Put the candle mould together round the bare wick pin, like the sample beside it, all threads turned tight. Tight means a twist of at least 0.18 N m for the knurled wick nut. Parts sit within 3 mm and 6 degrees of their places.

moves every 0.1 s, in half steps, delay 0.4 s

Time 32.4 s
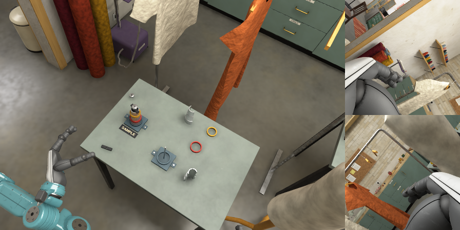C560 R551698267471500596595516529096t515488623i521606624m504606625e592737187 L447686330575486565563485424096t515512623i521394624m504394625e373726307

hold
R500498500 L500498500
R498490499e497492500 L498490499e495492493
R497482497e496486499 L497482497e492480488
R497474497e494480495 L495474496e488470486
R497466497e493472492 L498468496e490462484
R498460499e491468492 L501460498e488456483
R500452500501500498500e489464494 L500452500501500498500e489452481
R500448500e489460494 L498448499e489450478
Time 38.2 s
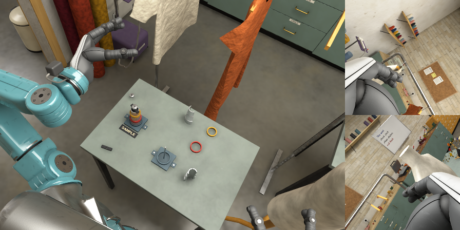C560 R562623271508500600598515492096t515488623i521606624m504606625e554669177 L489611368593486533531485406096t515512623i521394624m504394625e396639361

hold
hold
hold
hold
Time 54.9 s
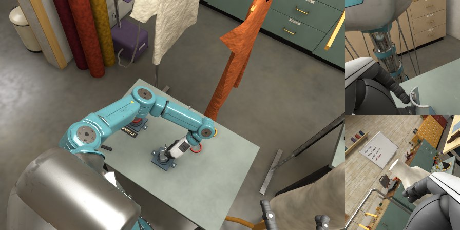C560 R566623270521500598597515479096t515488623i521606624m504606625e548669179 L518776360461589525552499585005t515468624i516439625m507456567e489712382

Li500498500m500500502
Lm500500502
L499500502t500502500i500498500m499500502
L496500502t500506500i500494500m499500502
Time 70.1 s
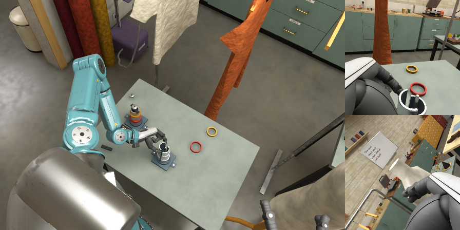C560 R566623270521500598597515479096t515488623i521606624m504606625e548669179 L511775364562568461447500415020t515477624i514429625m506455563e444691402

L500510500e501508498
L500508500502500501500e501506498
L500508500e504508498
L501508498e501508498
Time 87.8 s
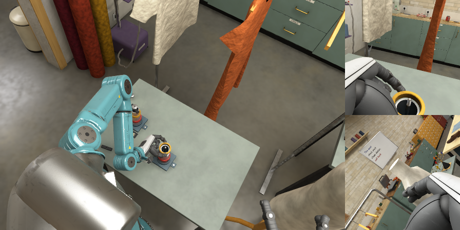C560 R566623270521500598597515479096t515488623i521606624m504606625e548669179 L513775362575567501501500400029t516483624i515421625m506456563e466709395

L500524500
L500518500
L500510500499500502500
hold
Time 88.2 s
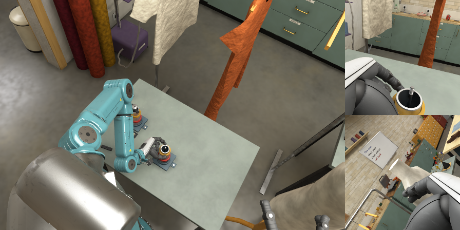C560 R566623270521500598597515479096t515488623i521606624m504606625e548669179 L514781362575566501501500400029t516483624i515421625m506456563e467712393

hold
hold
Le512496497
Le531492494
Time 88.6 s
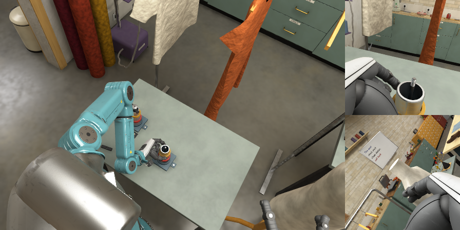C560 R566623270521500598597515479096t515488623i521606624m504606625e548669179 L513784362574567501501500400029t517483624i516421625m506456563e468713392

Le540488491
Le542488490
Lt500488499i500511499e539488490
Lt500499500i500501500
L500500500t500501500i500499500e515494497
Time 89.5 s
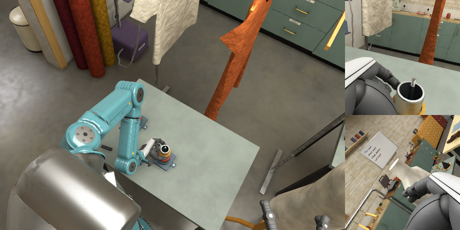C560 R566623270521500598597515479096t515488623i521606624m504606625e548669179 L513784362574567501501500400031t517484625i515420625m506456563e479710390

L448460523501480506500t499514500i500488500m500500506
L430476536499472507500t499513500m500500506
L427498539499466507500m500500506
L431514535498464509500m500500505
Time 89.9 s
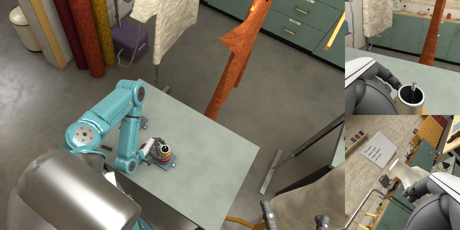C560 R566623270521500598597515479096t515488623i521606624m504606625e548669179 L512779362574567502502500400034t517486625i515418625m506456563e477707392

L437518527498464509500m500500504
L441518516495464509500e509506495
L444514512497466507500e547498486
L448512507497468507500e536500488
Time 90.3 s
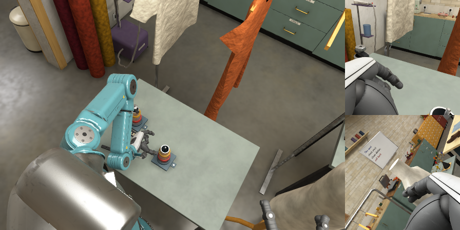C560 R566623270521500598597515479096t515488623i521606624m504606625e548669179 L498776370568571517524500403054t516500625i515406625m506456571e468706395

L446512503497466507500e505508494
L442512499495464509500
L441512496494462508500
L441512494494462508500
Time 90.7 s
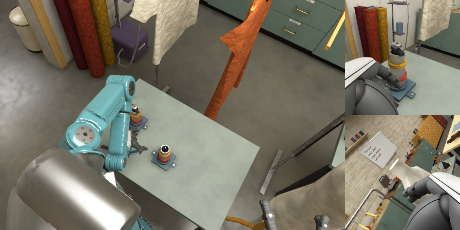C560 R566623270521500598597515479096t515488623i521606624m504606625e548669179 L485779375558576531547500412054t515501625i515406625m506456574e472707394

L439512490494464508500
L436512487492464507500
L432514486492464504500
L429518486492464504500
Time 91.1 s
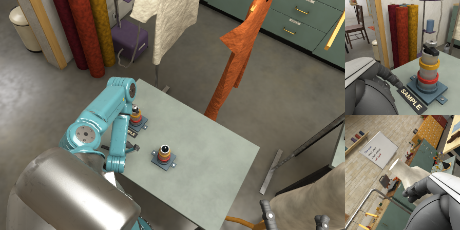C560 R566623270521500598597515479096t515488623i521606624m504606625e548669178 L471782375543580542570500428054t515501625i515406625m506456574e468710394

L423526487493466505500
L426534490493470505500
L454540497493480502500
L485538503496490502500
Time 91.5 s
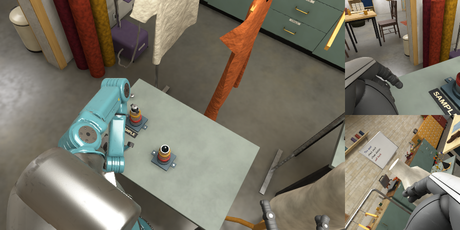C560 R566623270521500598597515479096t515488623i521606624m504606625e548669178 L456785373528584547586500449054t515501625i515406625m506456574e462712394

L502524504499496502500
hold
L500500500
hold
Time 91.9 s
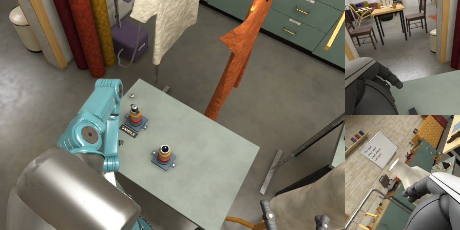C560 R566623270521500598597515479096t515488623i521606624m504606625e548669178 L444793371517586548594500466054t515501625i515406625m506456574e458714394

hold
L500502500t500501500i500501500
L503516503t500496500i500505500
L503530505
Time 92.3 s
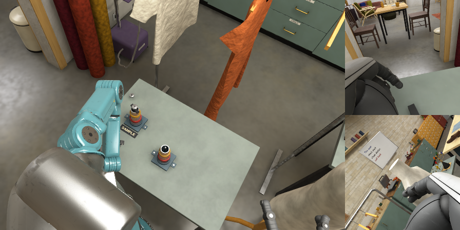C560 R566623270521500598597515479096t515488623i521606624m504606625e548669178 L444795372516586548595501467054t515501625i515406625m506456574e458714394

L502536507498500499500i500505500e491516492
L502538507t500497500e488518493
L502536507t500497500
L503532505t500501500
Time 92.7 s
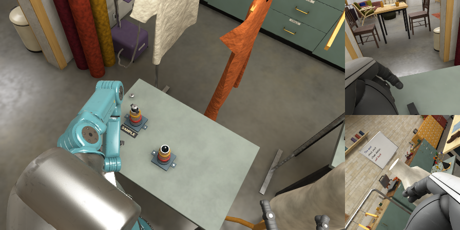C560 R566623270521500598597515479096t515488623i521606624m504606625e548669178 L444798372516586548595501467050t516498625i515410625m506456574e459715393

L502520504t500496500i500506500
Lt499500500i500501500
Lt498497500i499505500
Lt499488500i500512500m500500498
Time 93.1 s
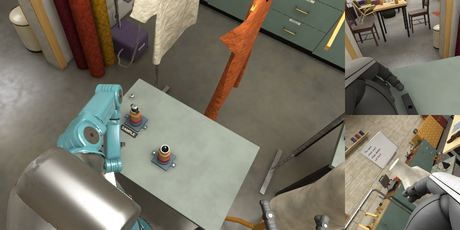C560 R566623270521500598597515479096t515488623i521606624m504606625e548669179 L445806374516587547595500467046t516495625i516412625m506456574e458719391

Lt499481499i500520498m500500497
Lt499481499m500500497
Lt499482498i501517498m500500497
Li501514498m500500497
Li501515498m500500497
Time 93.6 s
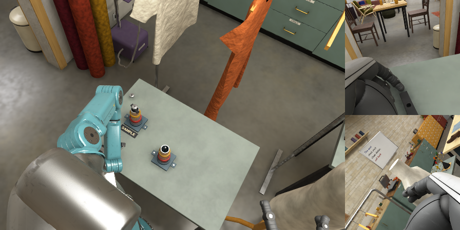C560 R566623270521500598597515479096t515488623i521606624m504606625e548669179 L445806374516587547595500467041t517493625i516417626m506456573e458719391

Lm500500497
Lm500500497
L502504501
L502500501m500500497
L506482499498494499500
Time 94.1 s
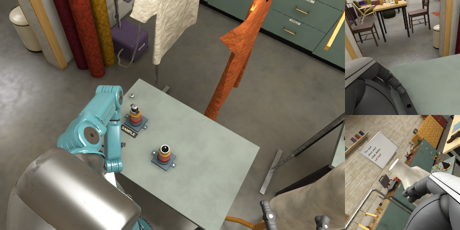C560 R566623270521500598597515479096t515488623i521606624m504606625e548669179 L445806374516587547595500467032t518487625i516423625m506456567e458719391

L512460497500488500500
L525452494502478501500m500499498
L536454493500468500500
L542462495500464500500
L541468497500462500500
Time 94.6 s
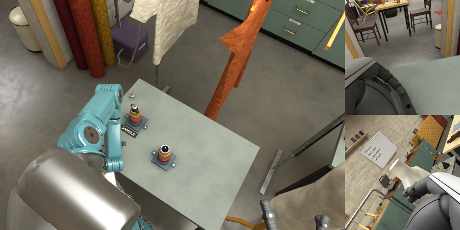C560 R566623271521500598597515479096t515488623i521606624m504606625e548669179 L446802374514587548596500472032t516486625i515423625m506456564e457716393

L539474496500462500500
L538478494500462500500
L535480495502464501500
L534480496502464501500
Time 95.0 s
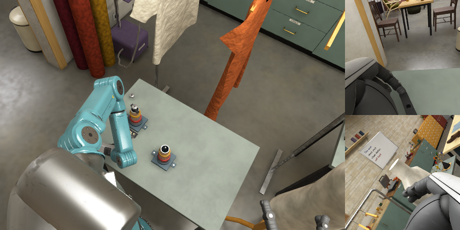C560 R566623270521500598597515479096t515488623i521606624m504606625e548669179 L454793372501587550600500497032t516486625i515423625m506455563e458710396

L531480497500462500500
L532482498501462498500
L531484497500464500500
L530484498500462500500
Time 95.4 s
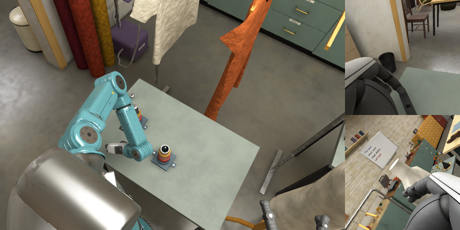C560 R566623270521500598597515479096t515488623i521606624m504606625e548669179 L461789371487587548597501525032t516486625i515423625m506455562e460707397

L530486498500462500500
L530486498500464500500
L530486498500464500500
L528486500500462500500
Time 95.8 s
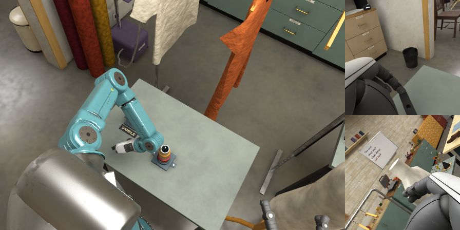C560 R566623270521500598597515479096t515488623i521606624m504606625e548669179 L467785370474587543586500551032t516486625i515423625m506455562e461705398

L527486498500462500500
L527486498500462500500
L528486500500464500500
L528486500500464500500e499484504
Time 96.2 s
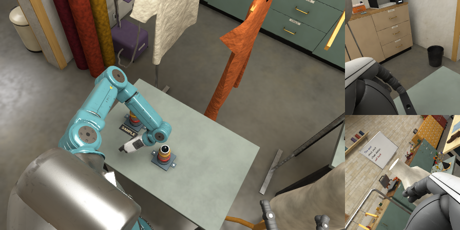C560 R566623270521500598597515479096t515488623i521606624m504606625e548669179 L473782369463586534568500573032t516486625i515423625m506455562e460703398

L527486498501462498500
L527486498501462498500t502485498
L526486500500464500500
L526486500500464500500
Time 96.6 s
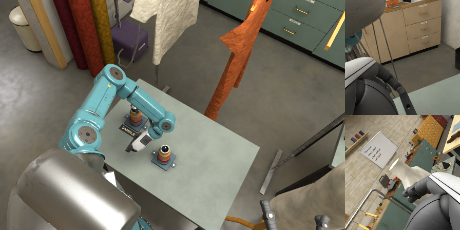C560 R566623270521500598597515479096t515488623i521606624m504606625e548669179 L479779368455586522545500589032t516486625i515423625m506455562e460701399

L526488500500462500500
L527488498498462499500
L527486498498462499500
L527486498500462500500
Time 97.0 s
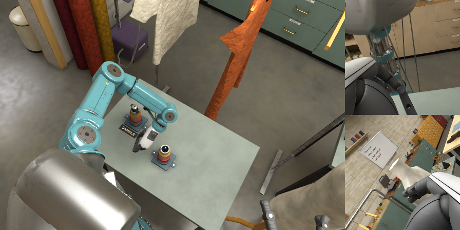C560 R566623270521500598597515479096t515488623i521606624m504606625e548669179 L484776368451586510519500598032t517486625i515423625m506455562e458699400

L527486498500462500500
L528486500500464500500
L527486498500464500500
L528486497500462500500
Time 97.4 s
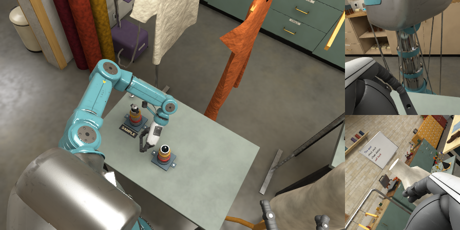C560 R566623270521500598597515479096t515488623i521606624m504606625e548669179 L490773367450587495490500599032t517486625i515423625m506455562e455697401

L530484498500462500500
L530484498500462500500
L532484498500462500500
L535482498498462499500
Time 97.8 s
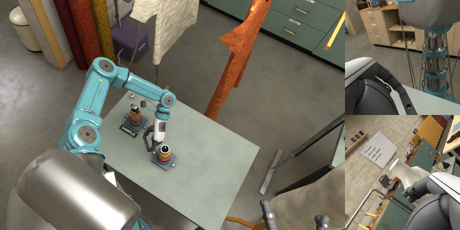C560 R566623270521500598597515479096t515488623i521606624m504606625e548669179 L496770366453586481463500593032t517486625i515423625m506455562e451695401

L537482496498464499500
L537484496500466500500
L524490499500478500500
L508496499
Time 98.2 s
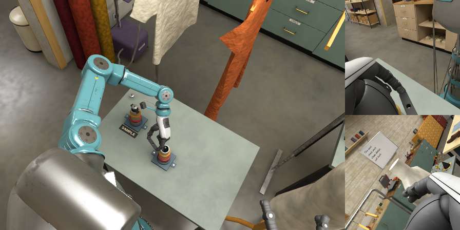C560 R566623270521500598597515479096t515488623i521606624m504606625e548669179 L504766365460586469438500578032t517486625i515423625m506455562e448693402

hold
hold
L522494498500486500500
L539490496500472500500
